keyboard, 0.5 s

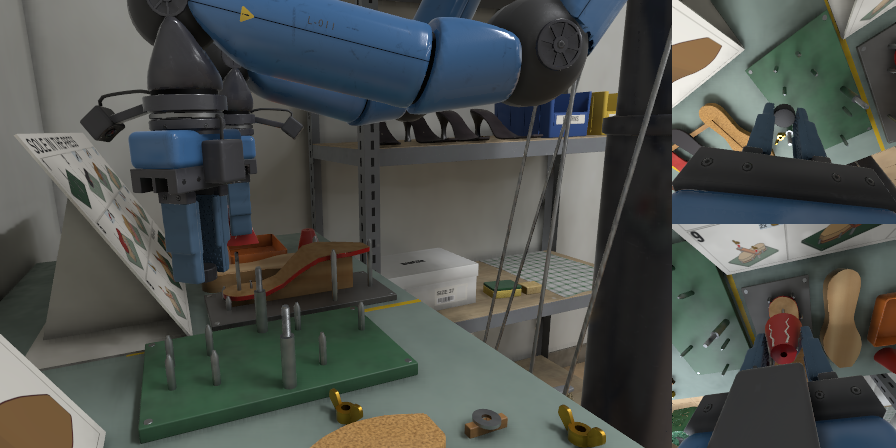R -146 133 633, 0 100 0, -36 0 93, 43. L -130 123 404, 0 100 0, 39 0 92, 26. Base. Camera 1083, -1 21 98, 100 3 0

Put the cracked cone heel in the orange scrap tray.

R> r1 w5 x13 L> x26
